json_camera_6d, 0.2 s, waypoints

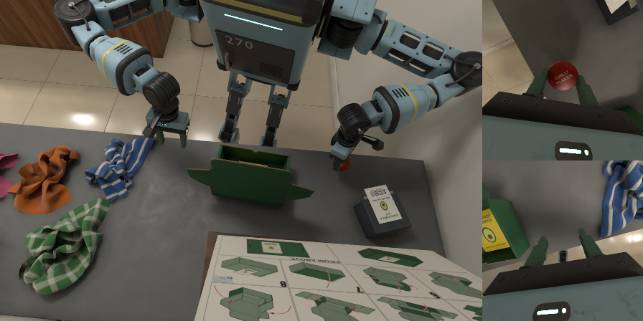R -215 -58 868, -6 58 81, -98 -17 4, 60. L 339 3 931, 14 55 82, -64 69 -35, 54. Base. Camera 896, 3 -44 -90
{"right": {"position": [-0.215, -0.058, 0.868], "rotation": [-0.165, 0.798, -0.579, -0.984, -0.172, 0.044], "gripper": 0.060}, "left": {"position": [0.339, 0.003, 0.931], "rotation": [0.758, 0.476, -0.446, -0.638, 0.686, -0.351], "gripper": 0.054}, "base": [0.000, 0.000, 0.000]}

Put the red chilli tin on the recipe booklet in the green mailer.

{"right": {"position": [-0.216, -0.058, 0.868], "rotation": [-0.181, 0.796, -0.578, -0.981, -0.186, 0.051], "gripper": 0.060}, "left": {"position": [0.337, 0.000, 0.924], "rotation": [0.757, 0.477, -0.447, -0.639, 0.684, -0.351], "gripper": 0.048}, "base": [0.000, 0.000, -0.001]}
